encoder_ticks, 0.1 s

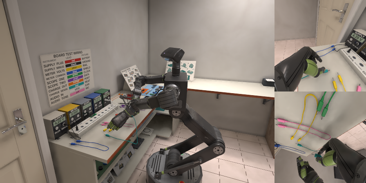R joints 83 2 -94 104 65 -38 -143, 345 268 97, 18 98 -4, -20 0 -98, 1, tips 15 35 125, 16 57 126, 7 45 64, -10 43 57, -22 42 51. L joints 10 106 -29 138 28 -66 160, 416 430 90, 66 -16 -74, -23 -97 1, 9, tips 15 -29 125, 15 -64 126, 6 -44 74, -10 -40 66, -21 -39 59. Torso joints 288. Base. Camera -13 1359 665, 24 -92 -32, -97 -24 -2
2994,2076,980,3227,2790,1615,418,1,15,35,125,16,57,126,7,45,64,-10,43,57,-22,42,51,2161,3253,1720,3613,2370,1293,3873,9,15,-29,125,15,-64,126,6,-44,74,-10,-40,66,-21,-39,59,288,0,0,2048

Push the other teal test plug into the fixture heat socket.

2994,2076,981,3228,2791,1615,419,0,17,47,122,18,47,123,7,45,64,-10,43,57,-22,42,51,2138,3221,1683,3609,2287,1272,3891,9,14,-29,125,15,-64,126,6,-43,74,-10,-40,66,-21,-39,60,288,0,0,2048
